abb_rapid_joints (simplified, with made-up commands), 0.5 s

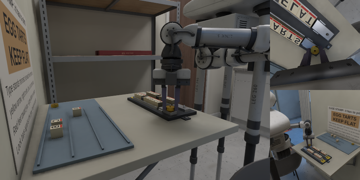R joints -85 94 79 130 80 96 85, 578 122 38, 0 0 -100, -76 65 0, 26. Torso joints 589. Base. Camera 913 515 194, -45 -87 -20, -88 47 -2
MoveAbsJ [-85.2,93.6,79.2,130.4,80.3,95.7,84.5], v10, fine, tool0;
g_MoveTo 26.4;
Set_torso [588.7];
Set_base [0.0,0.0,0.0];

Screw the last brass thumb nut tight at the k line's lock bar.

MoveAbsJ [-85.2,94.2,77.9,130.1,79.0,96.4,85.1], v20, fine, tool0;
g_MoveTo 38.4;
Set_base [0.0,-0.2,0.0];
